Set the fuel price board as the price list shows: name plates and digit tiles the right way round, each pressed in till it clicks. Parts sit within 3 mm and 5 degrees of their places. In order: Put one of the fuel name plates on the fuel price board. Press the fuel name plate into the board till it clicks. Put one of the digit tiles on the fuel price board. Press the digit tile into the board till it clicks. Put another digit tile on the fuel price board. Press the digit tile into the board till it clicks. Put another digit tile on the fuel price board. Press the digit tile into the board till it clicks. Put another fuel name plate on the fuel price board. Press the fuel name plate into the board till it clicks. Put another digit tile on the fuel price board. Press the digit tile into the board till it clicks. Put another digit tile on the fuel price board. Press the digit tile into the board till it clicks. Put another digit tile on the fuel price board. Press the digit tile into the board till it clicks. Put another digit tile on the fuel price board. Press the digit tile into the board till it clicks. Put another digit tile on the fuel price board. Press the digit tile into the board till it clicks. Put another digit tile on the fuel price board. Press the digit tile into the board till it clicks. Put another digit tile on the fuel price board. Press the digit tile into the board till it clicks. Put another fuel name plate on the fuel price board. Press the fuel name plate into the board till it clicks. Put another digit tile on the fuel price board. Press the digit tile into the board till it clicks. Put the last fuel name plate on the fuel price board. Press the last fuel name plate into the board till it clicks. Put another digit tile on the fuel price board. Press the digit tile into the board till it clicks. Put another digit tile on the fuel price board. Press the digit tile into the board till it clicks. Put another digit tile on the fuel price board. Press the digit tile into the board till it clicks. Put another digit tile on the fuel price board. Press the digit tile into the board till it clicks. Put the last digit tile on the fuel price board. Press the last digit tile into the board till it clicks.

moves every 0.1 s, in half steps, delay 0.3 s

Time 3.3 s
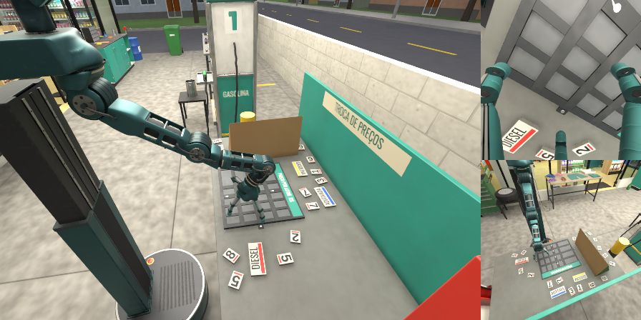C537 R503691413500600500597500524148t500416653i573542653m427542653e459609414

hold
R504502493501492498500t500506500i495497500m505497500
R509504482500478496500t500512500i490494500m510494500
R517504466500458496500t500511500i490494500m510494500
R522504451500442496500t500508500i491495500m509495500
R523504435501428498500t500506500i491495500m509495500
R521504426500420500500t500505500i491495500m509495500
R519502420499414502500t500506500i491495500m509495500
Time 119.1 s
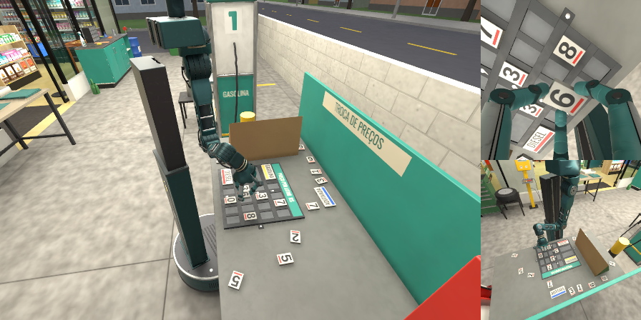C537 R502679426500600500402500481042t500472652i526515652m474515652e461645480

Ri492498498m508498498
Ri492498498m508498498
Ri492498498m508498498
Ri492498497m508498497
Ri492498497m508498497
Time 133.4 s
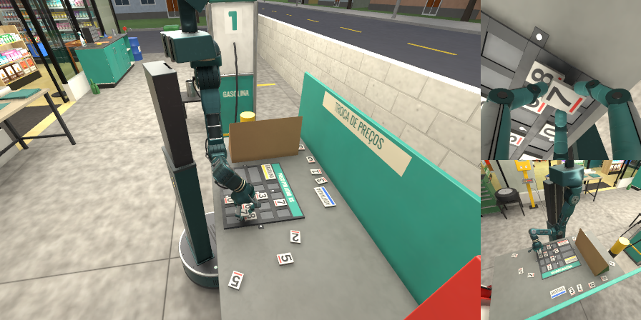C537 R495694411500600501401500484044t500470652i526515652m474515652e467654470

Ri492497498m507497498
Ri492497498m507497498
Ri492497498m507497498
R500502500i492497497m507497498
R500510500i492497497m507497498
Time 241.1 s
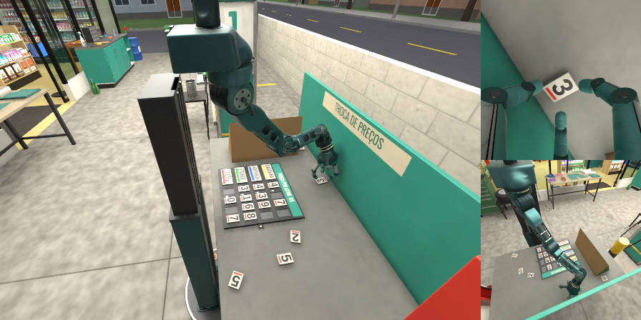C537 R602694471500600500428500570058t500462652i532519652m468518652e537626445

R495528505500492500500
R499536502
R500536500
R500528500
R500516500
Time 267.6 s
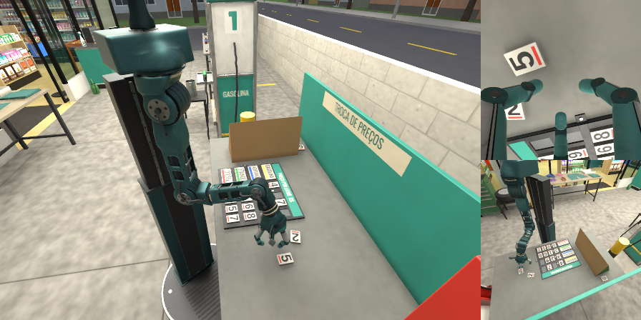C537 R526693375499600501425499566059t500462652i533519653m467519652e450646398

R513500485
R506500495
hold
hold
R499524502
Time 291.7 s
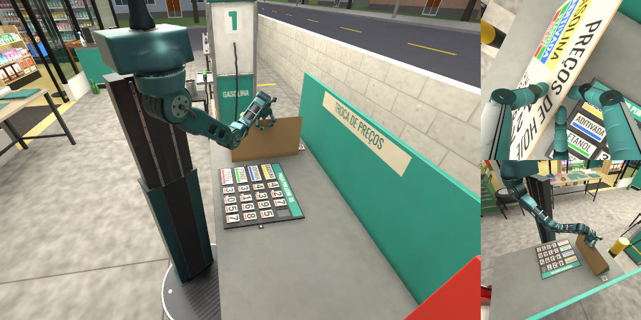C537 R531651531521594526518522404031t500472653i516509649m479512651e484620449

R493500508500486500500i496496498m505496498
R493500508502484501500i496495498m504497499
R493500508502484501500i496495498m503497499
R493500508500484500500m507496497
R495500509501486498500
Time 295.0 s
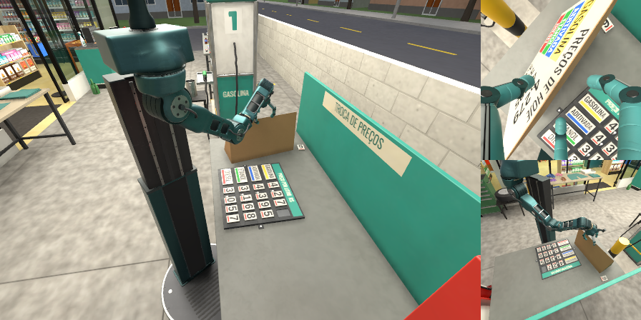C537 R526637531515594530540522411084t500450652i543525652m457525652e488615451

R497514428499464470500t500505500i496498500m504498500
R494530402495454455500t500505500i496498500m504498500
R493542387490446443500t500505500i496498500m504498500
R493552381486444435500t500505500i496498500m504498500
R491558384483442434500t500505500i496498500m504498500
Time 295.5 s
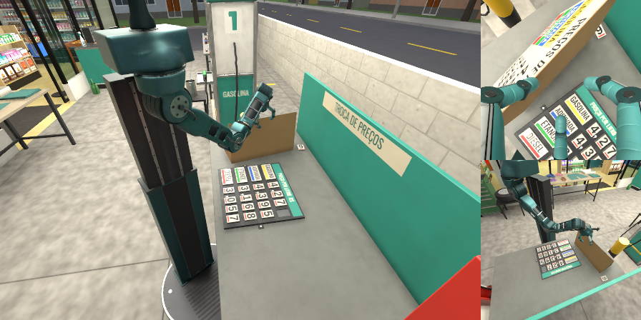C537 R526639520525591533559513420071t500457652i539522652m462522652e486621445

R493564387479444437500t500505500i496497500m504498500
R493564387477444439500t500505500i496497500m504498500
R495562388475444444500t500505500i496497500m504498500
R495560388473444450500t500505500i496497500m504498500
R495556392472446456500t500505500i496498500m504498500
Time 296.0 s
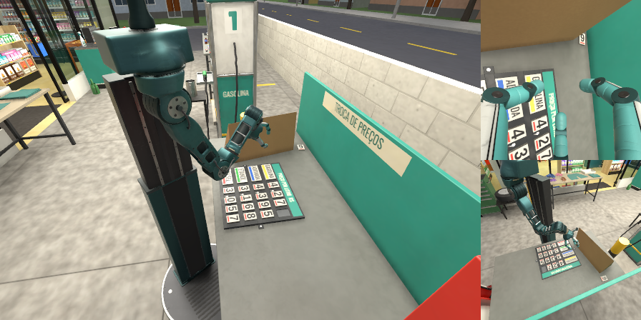C537 R524652491553574543584464459057t500465652i533519652m467519652e471639424

R492552395470446460500t500505500i496497500m504498500
R492548397467448463500t500505500i496498500m504498500
R492546397466448467500t500505500i496498500m504498500
R491542399465448471500t500505500i496498500m504498500
R489540398464448474500t500505500i496498500m504498500
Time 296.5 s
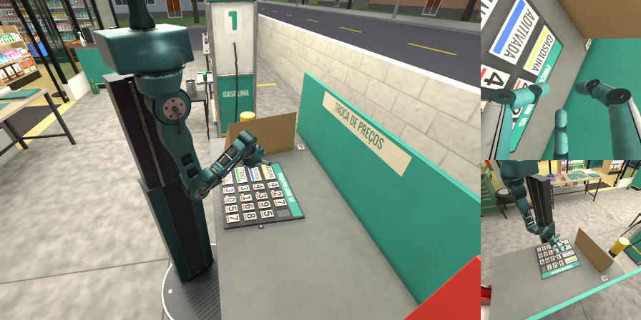C537 R523666464556562555568428511043t500473652i527515652m473516652e454646404

R489536400461448476500t500505500i496498500m504498500
R489534400461446478500t500505500i496497500m504498500
R489534400458444481500t500505500i496497500m504498500
R489532398457442483500t500505500i496497500m504498500
R489530398454438486500t500505500i496497500m504498500
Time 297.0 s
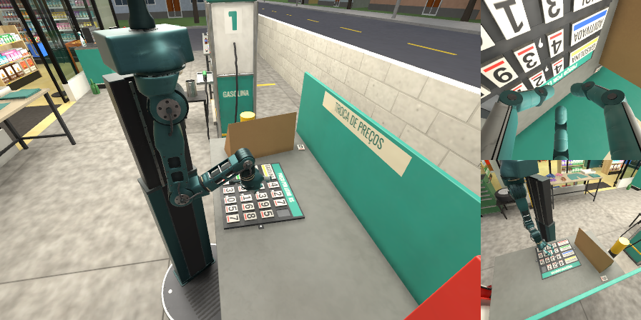C537 R519676438544567560533426559029t500481652i521512652m478512652e441646397

R488528396451436489500t500505500i495497500m504498500
R487526392447434494500i495497500m504497500
R486524389447432496500i495497500m504497500
R484524387444430500500i495497500m505497500
R482524388443432501500m505497500
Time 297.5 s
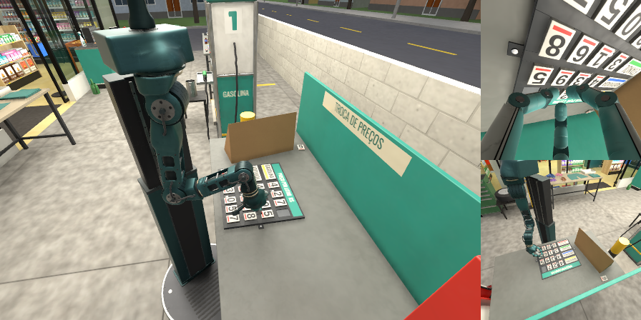C537 R515684412522584549484454587014t500489653i514508653m484509653e436646399

R483520399449438501500t500501500i498499499m501499499
R484516416458448502500t500504498i494497497m505497497
R488512438468464501500t500501500i499500500m502499500
R494506456477476499500t500499501
R496502478487488500500t500499501
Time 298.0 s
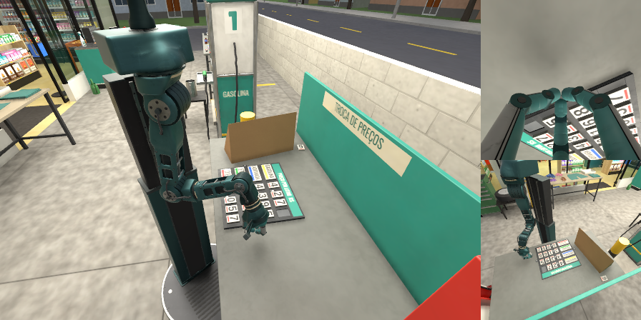C537 R509690384502599514435490575004t500491652i509505652m490506652e434645401

hold
hold
R502500501
hold
hold
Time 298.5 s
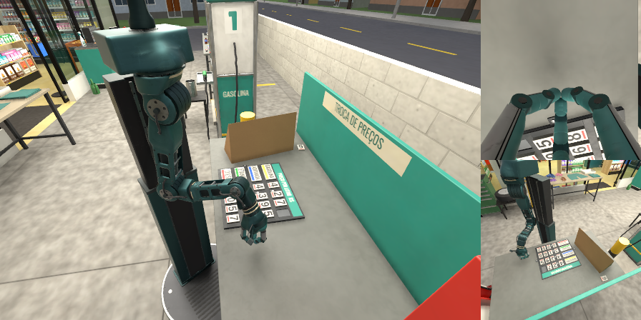C537 R508692376500600500424500565003t500490653i508505653m491505652e431645403

B497500503
B489500512
R500500500 B478499526
B465499540
R496498507 B454498551
B445497561
R495498507 B438496570
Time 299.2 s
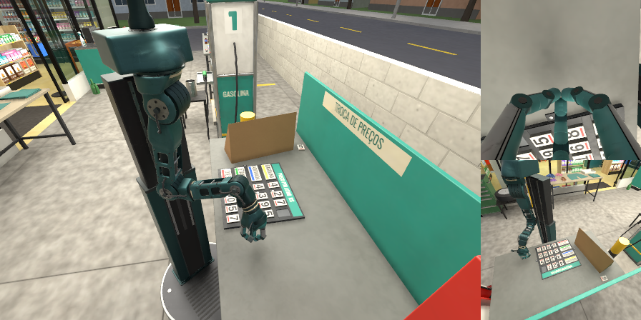C537 R507692381499600501422499562003t500490653i508505653m492505652e429645406

B433496574
B430495577
B431495578
B433495575
R500500497500498500500 B438496568
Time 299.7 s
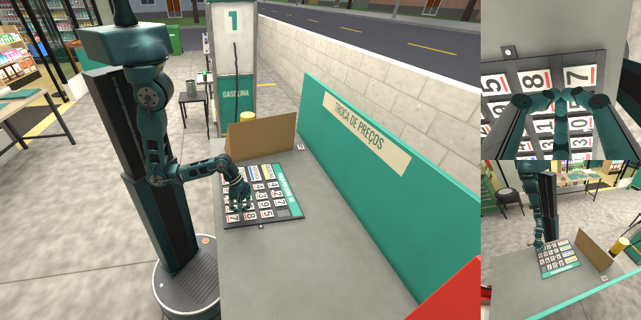C537 R492692419499600500410500544003t500490653i508505653m492505652e411645424

R503500497 B445497561
B454497551
B464498541
R504502496 B476499526
B489499511
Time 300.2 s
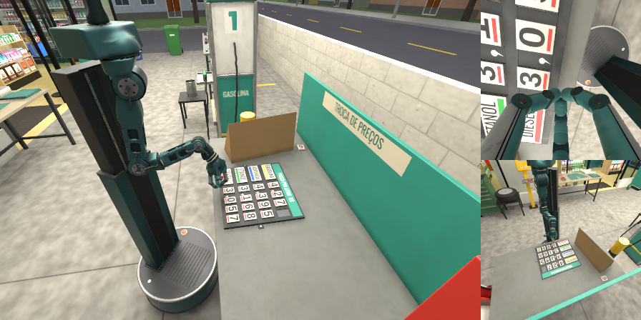C537 R464692456500600500402500519003t500490653i508505653m492505652e385645441

R505502496500502500500 B501499505
B513499509
B524500517
B534500527
B544501533
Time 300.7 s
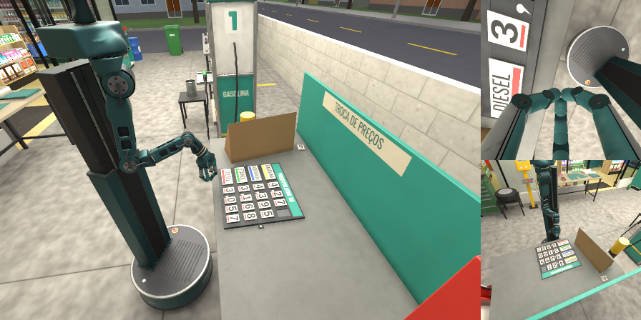C537 R453691466500600499401500511003t500490653i508505653m492505652e376645444

B552502538
B560502543
B565503545
B570503547
B572503549
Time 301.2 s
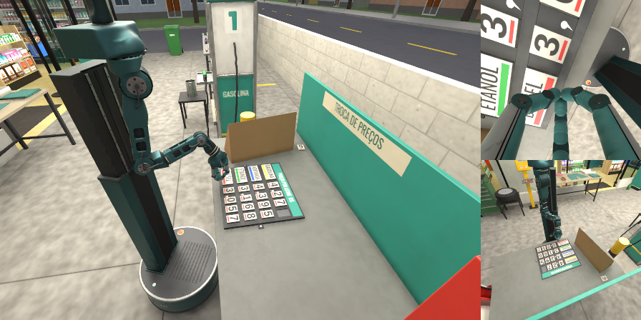C537 R470691468500600500400500503003t500490653i508505653m492505652e394645440

B573504549
B572504549
R499500503 B569503545
B564503541
B558503538
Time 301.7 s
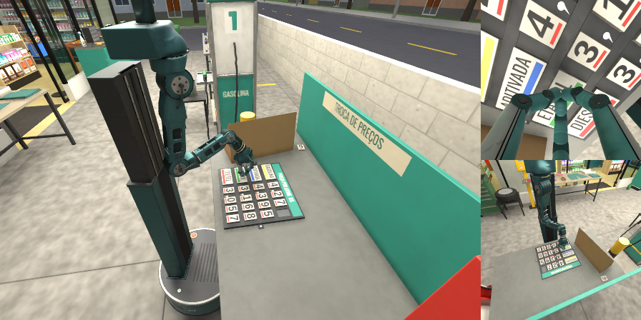C537 R502692476500600500401500487003t500490653i508505653m492505652e431645437

B551502533
B542502525
B532501520
B521501512
R495498497 B510501505
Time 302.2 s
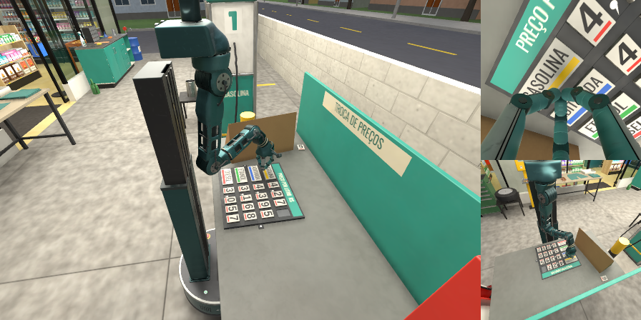C537 R529692489500600500404500473003t500490653i508505653m492505652e464645439

hold
hold
hold
hold
hold
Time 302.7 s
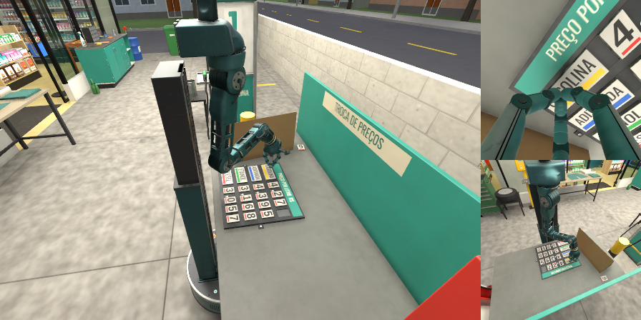C537 R537692493500600500405500469003t500490653i508505653m492505652e474645440

hold
hold
hold
R514500513502508500500 B500500500
R533500531504516501500
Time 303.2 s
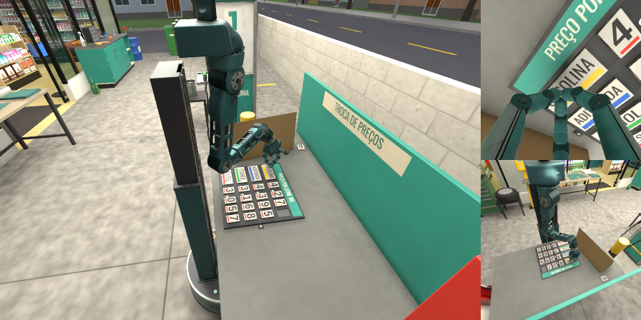C537 R536692493500600500405500469003t500490653i508505653m492505652e474645440

R556500550505528505500
R570502565508536506500
R581500577510544508500
R586500581512548507500
R591498582516550508500
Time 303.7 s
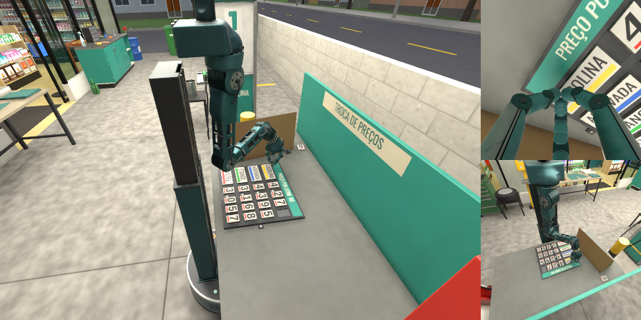C537 R542692498499600502402499479003t500490653i508505653m492505652e480646447

R591498582519550510500
R589498583524550513500
R587500585530550513500
R584502582537550516500
R580502579544550518500
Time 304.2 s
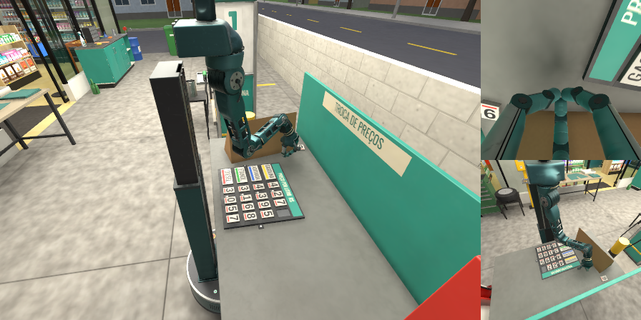C537 R564692519494599516402491520003t500490653i508505653m492505652e502643468

R568506574548548517500
R556508566549544515500
R538510552542536512500
R524508537531526509500
R514506523520516505500
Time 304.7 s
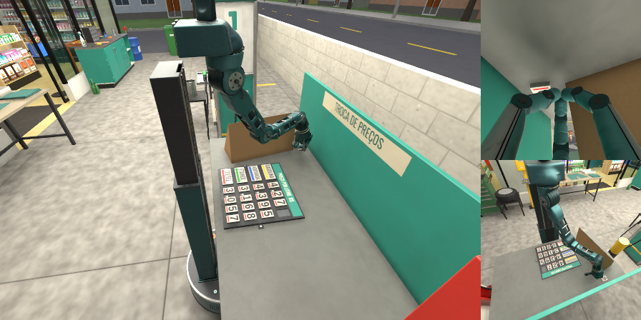C537 R585692541494587550422465552003t500490653i508505653m492505652e522633481

R508504515513510501500
R502502508506506500500
hold
R500500500
hold
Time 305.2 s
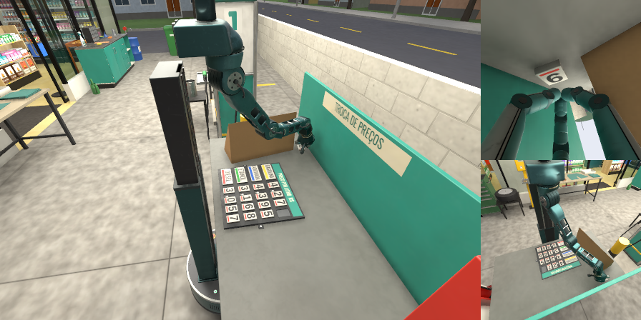C537 R592694550501571570437446556003t500490653i508505653m492505652e527629482

R500502500
R497516503
R495532505
R495538505
R500530502
R500518490
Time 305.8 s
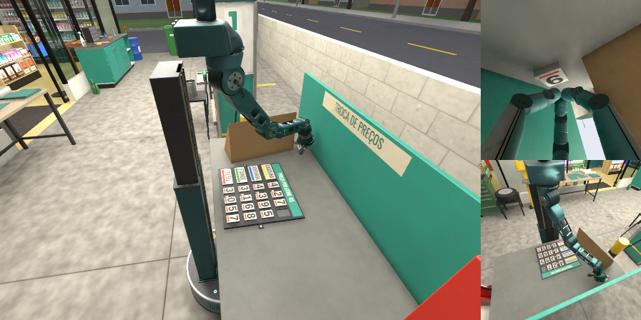C537 R591696551502571571437446556003t500490653i508505653m492505652e527629482

R494512475t500497501
R488510453
R486510437t500495502
R486508427t500494502
R485508425t500493503
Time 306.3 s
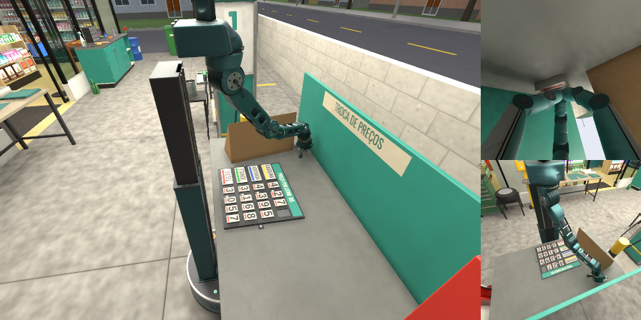C537 R591700549503570571437446556001t500494651i509505653m491505653e528628483

R485508425t500493503
R486510427t500492503
R486510427
R486508429t500491504
R487508441
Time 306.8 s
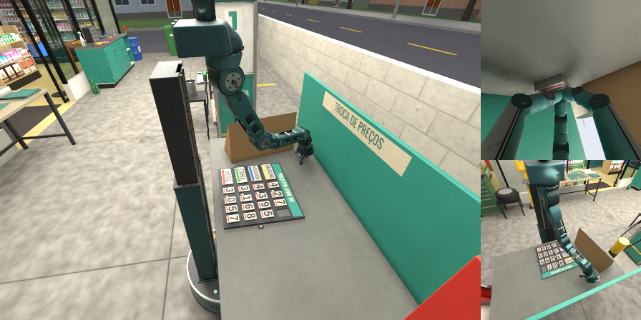C537 R588700532503570571437446556002t500493651i509505653m491505653e519637471

R490506459t500487505i502501500m498501500
R492496477t500486505
R496480491t500486505i502501500m498501500
R497462497t500481503i506504500m494504500
R500452498t500479500i511506500m489506500
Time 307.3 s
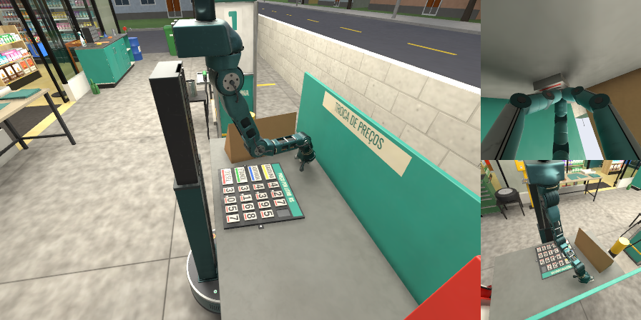C537 R586700519503570571437446556004t500491651i509505653m491505653e513641464

R500464498t500489498i514508500m486508500
Rt500497498i512507500m488507500
Rt500502498
Rt500502499
hold
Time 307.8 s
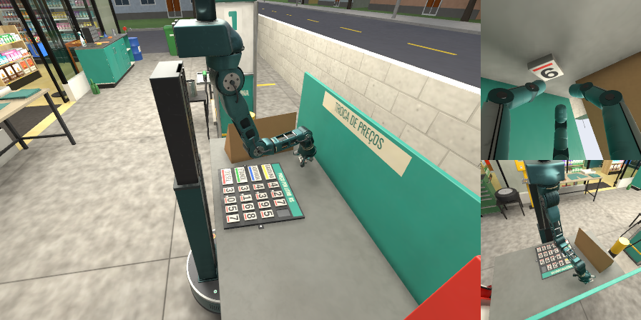C537 R586691518502571571437446556039t500466654i522512653m478512652e512641463

hold
R500498502487496499500t500495500i505503500m495503500
R503498503472490497500t500494500i506503500m494503500
R504496507455484495500
R504498507445482493500
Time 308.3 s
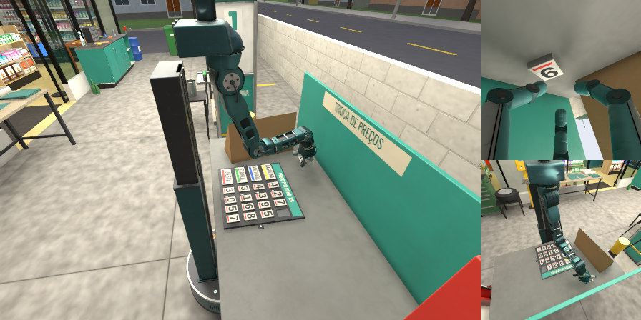C537 R586692518502571570437446556046t500469652i527516653m473516652e512641463

R504498509434478492500
R505502511432474490500
R507506513438470491500
R507510513451470494500
R505510511468476496500
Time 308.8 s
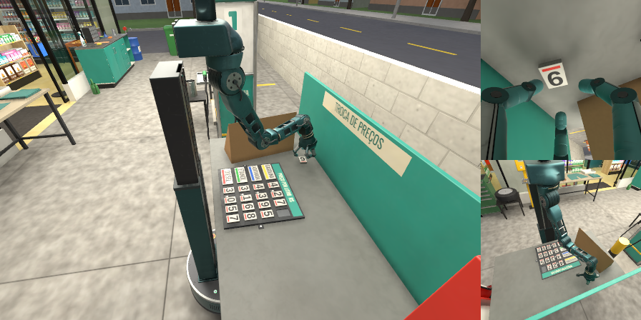C537 R587692519498595532426477563058t500463652i532519653m467519652e518637473

R504508507483482496500
hold
hold
R500500500500500500500
R500500500
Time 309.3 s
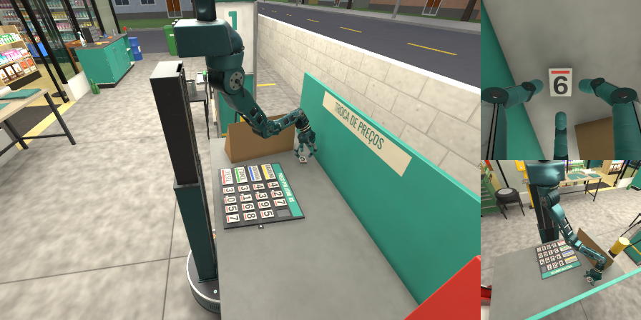C537 R588694521500600500413500549058t500463652i533519653m467519652e523630486

hold
R500504500
R500524498
R500542498
R500544498
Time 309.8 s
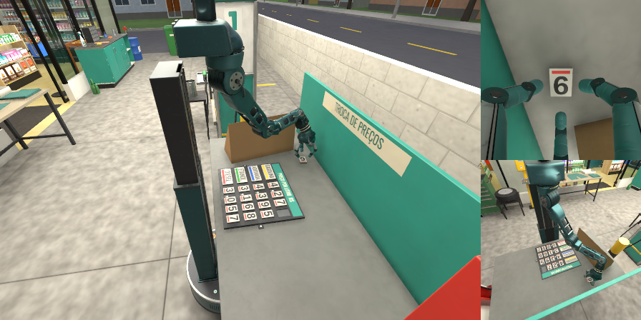C537 R588694521500600500413500549058t500463652i533519653m467519652e523630486

R500532500
R500516500
R500506500
hold
Rt500503500i497498500m502499500
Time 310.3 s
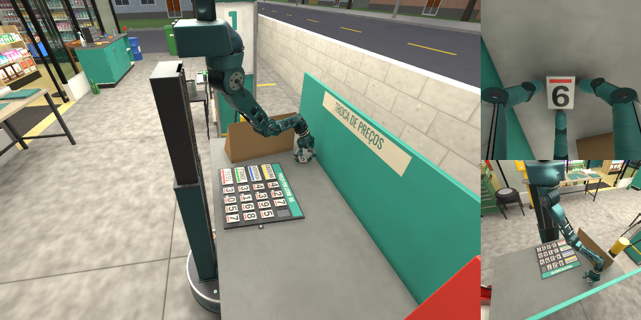C537 R588703520500600500413500549058t500463652i533519653m467519652e525628487

Rt500508500i495497500m507496500
Rt500505500m509495500
Rt500505500i495497500m504497500
Rt500504500i495497500m504498500
Rt500502499i498499499m503499499
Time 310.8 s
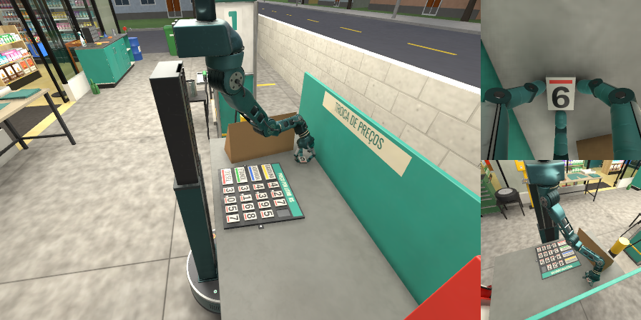C537 R588703520500600500413500549050t500468652i529517653m471517653e525628487

Rt500504498i494496497m507496497
Rt500505498i493496497m508495497
R500498500
R500488500m506496498
R500478500
R500466500
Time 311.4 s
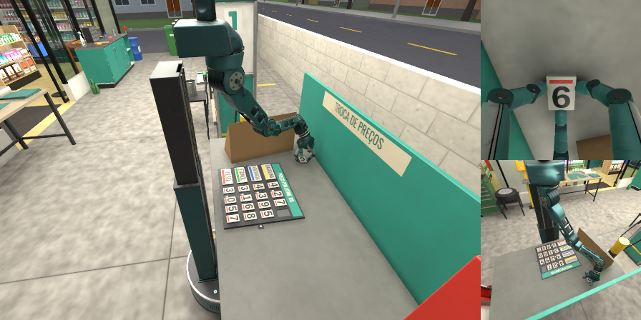C537 R588703520500600500413500549043t500470652i527516652m475514652e525628487

R500460500
R500472500
hold
hold
hold
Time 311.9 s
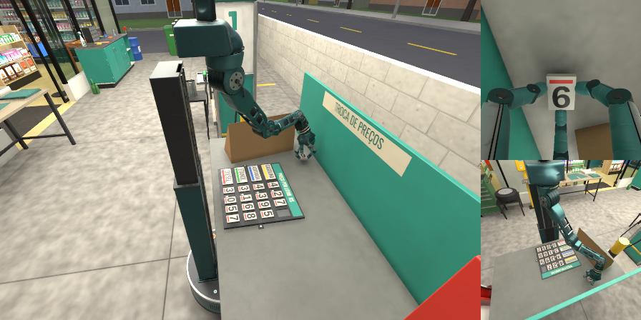C537 R588696520500600500413500549043t500470652i527516652m475514652e524630486

R496494483500508500500
R488488460498516500500
R478484435498526500500
R469482419498534500500
R461488403500540500500
R459496393500542500500
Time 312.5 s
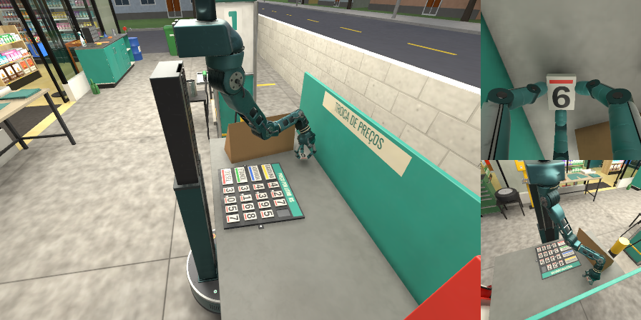C537 R587694517500600499416500554043t500470652i527516652m475514652e522631484

R456502389500542502500
R456504389500542502500
R456506389500544500500
R456504389498544500500
R454502390496542501500
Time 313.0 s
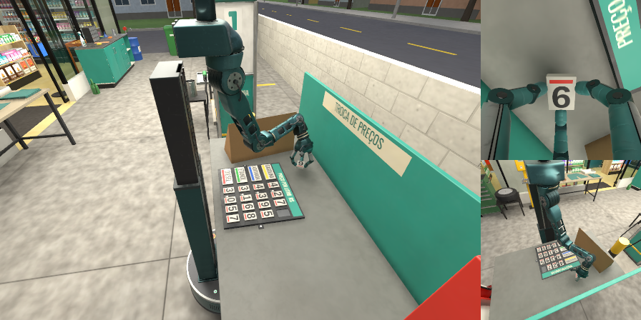C537 R578692493500600500438500579043t500470652i527516652m475514652e512640470

R454500392497542503500
R454498392497544503500
R454496392499544502500
R454494390498544500500
R454494390498544500500
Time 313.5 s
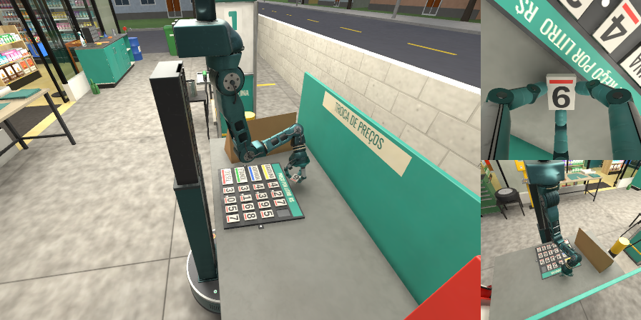C537 R566693464500600500472500596043t500470652i527516652m475514652e500645458

R452500392498544500500
R453508394498544500500
R460516407498540499500
R466522422498534499500
R476522444498524499500
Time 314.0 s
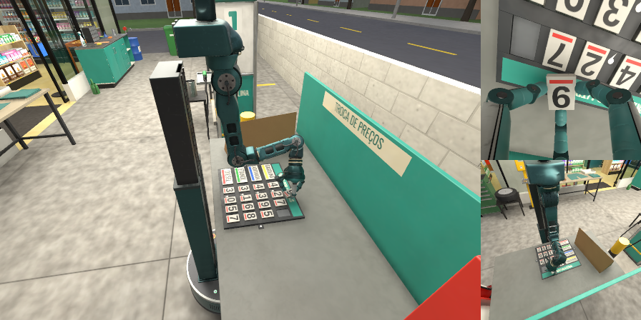C537 R554692437499600500511500599043t500470652i527516652m475514652e491646452

R483516463498514500500
R494508483500506500500
R499502494
R500500500498500500500
R500500500
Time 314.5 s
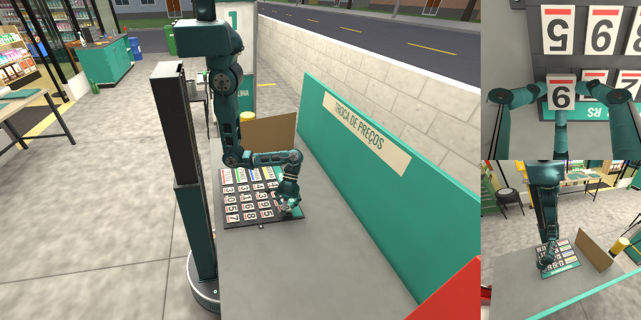C537 R545696419500600500537500593043t500470652i527516652m475514652e488646451

hold
hold
R500510500
R500518502
R500520502
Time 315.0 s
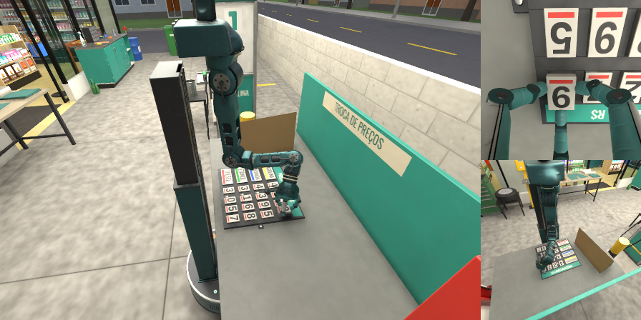C537 R545696418500600500537500593043t500470652i527516652m475514652e488646451

R502512500t500504499i495497499m504497499
R500506500t500501500i498499500m501499500
R500502500t500499500i501500500m499500500
Rt500499500i501501500
Rt500498500i502501500m499501500
